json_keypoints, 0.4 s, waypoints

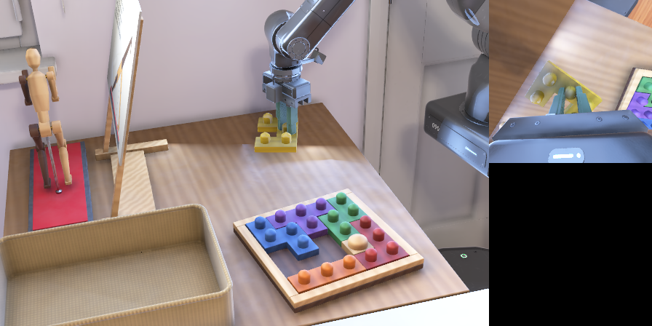R 519 -150 106, 0 0 -100, -24 97 0, 21. Camera 1134 1130 863, -32 -80 -51, -92 39 -5
{"arm": {"points": [519.7, -149.6, 226.0, 524.1, -169.6, 106.0, 514.5, -129.9, 106.0]}}

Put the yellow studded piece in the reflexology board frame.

{"arm": {"points": [567.4, -7.3, 233.8, 565.8, -16.6, 113.8, 569.0, 3.1, 113.9]}}
